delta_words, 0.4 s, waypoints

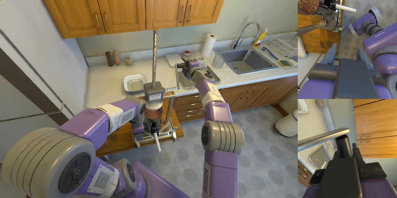R 208 474 662, -25 16 96, -3 -99 16, 32. L -53 621 281, 0 100 -1, 22 -1 -97, 64. Camera 967, 0 78 62, 100 0 0

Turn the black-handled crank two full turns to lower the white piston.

R right 22 up 30 near 92 tipnear 1 close 8 L right 1 near 1 tipaway 0
